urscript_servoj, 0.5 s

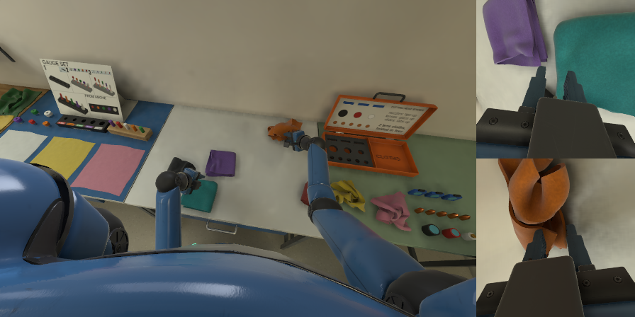R joints 3 29 56 38 -47 38, 741 -146 837, 64 42 -64, -54 -35 -76, 33. L joints 15 -20 129 16 -84 -121, 401 239 875, 47 -16 -87, -82 27 -50, 29. Torso joints 687. Base. Head 10 58. Camera 98 12 1598, 52 9 -85, 17 -98 0
servoj([0.0445, 0.4996, 0.9719, 0.6554, -0.8193, 0.6562]) # right
rq_move(166) # right
servoj([0.2673, -0.3490, 2.2601, 0.2850, -1.4676, -2.1205]) # left
rq_move(177) # left
set_torso([0.687])
set_base([0.000, 0.000, 0.0000])
set_head([0.1738, 1.0132])

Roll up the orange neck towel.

servoj([0.0259, 0.5482, 0.8883, 0.6645, -0.7803, 0.6463]) # right
set_base([0.000, 0.000, -0.0002])
set_head([0.1757, 1.0131])
